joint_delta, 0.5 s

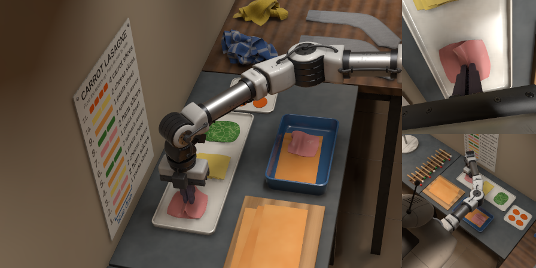R joints 7 84 -91 59 -94 87 -38, 845 250 834, -2 -2 -100, -100 0 2, 3. Torso joints 642. Base. Camera 404 1284 1980, 27 -72 -64, -96 -28 -9

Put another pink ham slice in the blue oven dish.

R617540539726523562607498
